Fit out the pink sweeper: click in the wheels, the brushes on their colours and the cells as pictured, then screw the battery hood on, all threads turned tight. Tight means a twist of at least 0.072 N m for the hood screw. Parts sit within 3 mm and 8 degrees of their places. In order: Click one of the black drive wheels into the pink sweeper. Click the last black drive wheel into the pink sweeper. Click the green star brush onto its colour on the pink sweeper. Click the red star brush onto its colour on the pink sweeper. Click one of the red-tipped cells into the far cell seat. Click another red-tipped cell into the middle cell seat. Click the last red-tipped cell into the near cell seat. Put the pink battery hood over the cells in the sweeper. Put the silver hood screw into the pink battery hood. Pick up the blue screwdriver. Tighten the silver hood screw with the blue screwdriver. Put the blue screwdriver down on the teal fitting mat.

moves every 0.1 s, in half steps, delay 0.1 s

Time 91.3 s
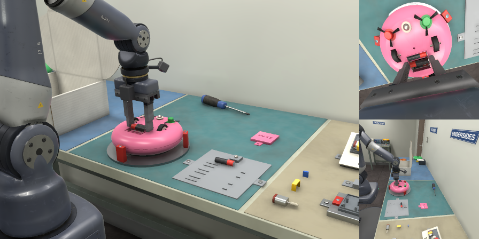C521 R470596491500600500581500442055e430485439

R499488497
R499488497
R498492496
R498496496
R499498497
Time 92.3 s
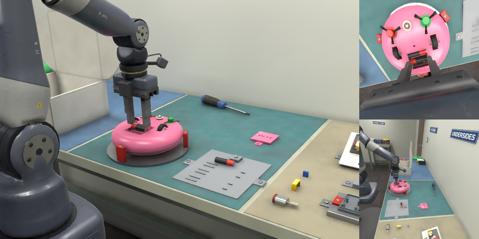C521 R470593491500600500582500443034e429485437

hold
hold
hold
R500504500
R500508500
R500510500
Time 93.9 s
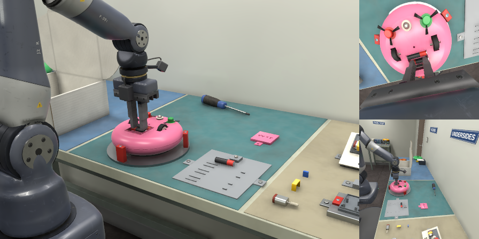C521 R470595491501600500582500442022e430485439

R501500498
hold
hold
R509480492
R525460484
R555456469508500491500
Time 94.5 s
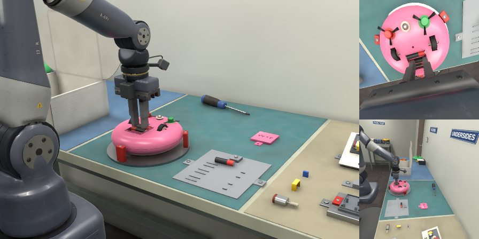C521 R472591489500600500582500443022e429485436

R582470457515498481539
R600486447520498477500
R606502448520498477500
R606514448520496481500
R606524448517496487500
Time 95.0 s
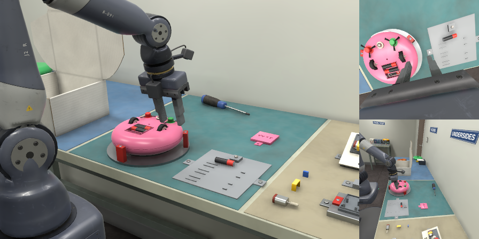C521 R495588478516598515582496444048e426484431

R602534451513496494500
R593540459510496499500
R579544467508496502500
R559544478505498503500
R538538490
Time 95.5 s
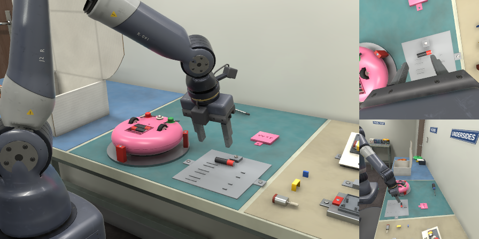C521 R518598467517595527585500447061e445488434

R519528499
R506514501
hold
hold
hold
hold
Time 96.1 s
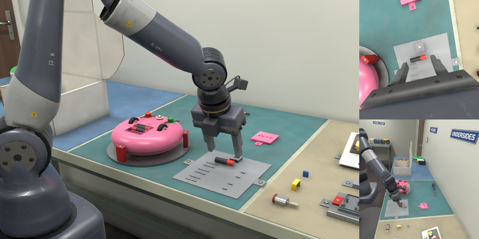C521 R522603466517595527585501447061e453490435

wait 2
R500510504499498502500
R499522509
R501528510498498499500
R499526509498498499500
R500522507
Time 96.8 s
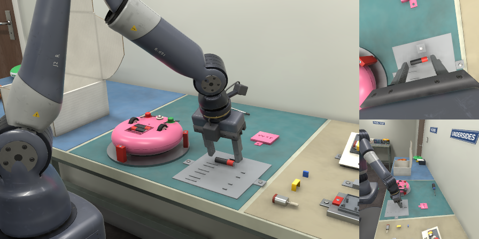C521 R523608468516595526585500448061e456492437

R502514504
R502506501
hold
R498498499500500500460
R498498499500500500460
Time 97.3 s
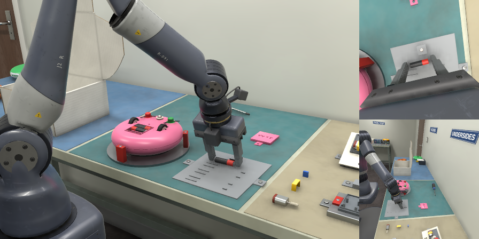C521 R523610469516595526586500448057e459493438

R500500500500500500460
R500500500500500500490
R500500500500500500490
R500500500501500498490
hold
R498500499500500500500
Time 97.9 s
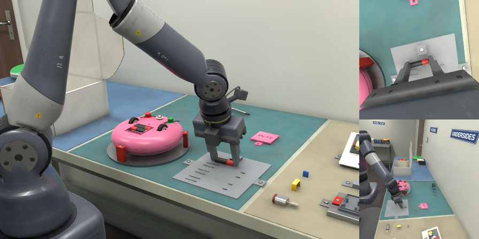C521 R523610469516595527586500448049e459493438

hold
hold
R500500500
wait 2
R497476501
R492452502
R474428508499500495500
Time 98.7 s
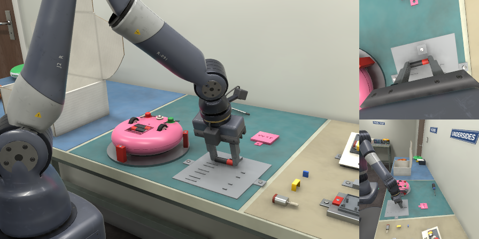C521 R523607469516595526586500448049e455491437

R457416514498502492500
R435422520495504493500
R418436526493506496500
R405452533490506501500
R399468534487504506500
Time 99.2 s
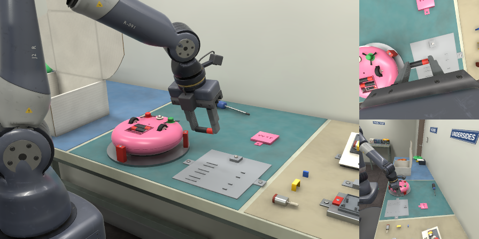C521 R507588475522595521583493445049e429485432

R397482535486504513500
R394494536485504519500
R397506535482504524500
R405516533483502525500
R420524527487502523500
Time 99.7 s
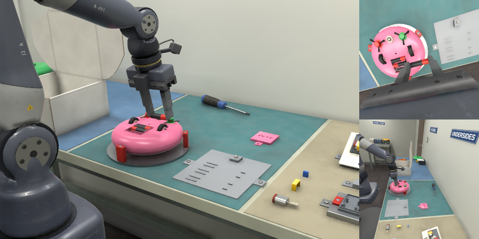C521 R479586484510599506582495443049e424484430

R437530521491502516500
R462530513495500509500
R483524506
R495512501
hold
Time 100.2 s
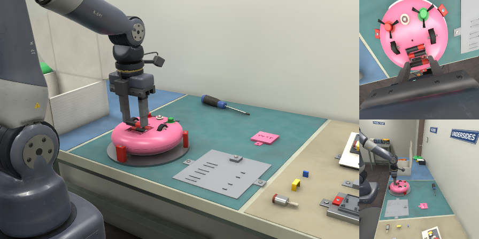C521 R468592488500600500582500442049e426485434

R501500498
hold
hold
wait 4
R500502500
R500506500
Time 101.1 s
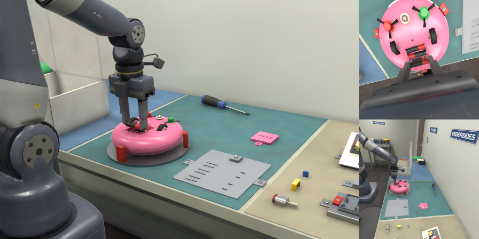C521 R468593488500600500582500442049e426485434

R498508499
R500510500
R501510498
R501510498
R500510500
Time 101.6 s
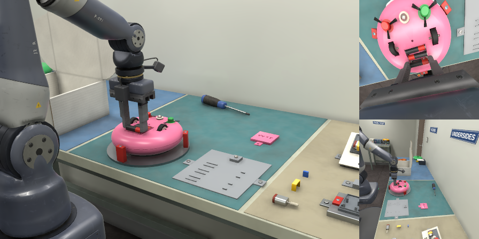C521 R468595488500600500582500443049e427485436

R500512500
R500500500
hold
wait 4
R501500498500500500510
R500500500502500501506
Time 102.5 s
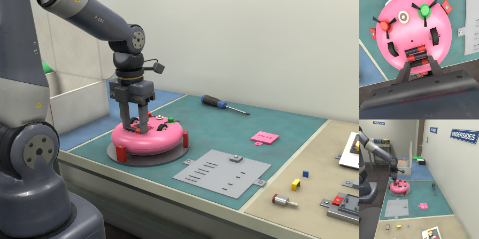C521 R468596488500600500582500443049e428485436

hold
hold
R501498498
R501494498500502500500
R501490498
R500488500
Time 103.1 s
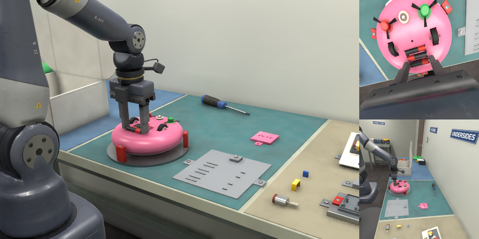C521 R468596488500600501581500442055e428485436

R499490497
R497492494
R497494494
hold
hold
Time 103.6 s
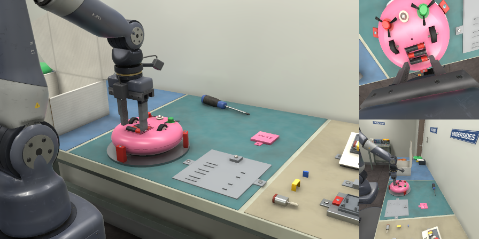C521 R467593487500600501581500442055e426484434

R500500500500500500467
hold
hold
hold
hold
